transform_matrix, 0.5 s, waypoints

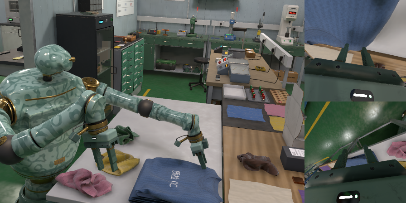R 622 -143 1072, 29 4 -96, -95 -10 -29, 49. L 717 370 888, 35 16 -92, -43 90 -1, 39. Base. Camera 1225 -729 1599, -56 75 -34, 79 61 5
right matrix: 0.103 -0.952 0.290 0.622 -0.995 -0.097 0.036 -0.143 -0.006 -0.292 -0.956 1.072; gripper: 0.049
left matrix: -0.831 -0.433 0.350 0.717 -0.403 0.901 0.157 0.370 -0.383 -0.010 -0.924 0.888; gripper: 0.039
base: 0.000 0.000 0.000

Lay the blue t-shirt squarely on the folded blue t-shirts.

right matrix: 0.103 -0.952 0.289 0.622 -0.995 -0.097 0.036 -0.143 -0.006 -0.292 -0.957 1.071
left matrix: -0.831 -0.432 0.350 0.719 -0.402 0.902 0.158 0.371 -0.384 -0.010 -0.923 0.860
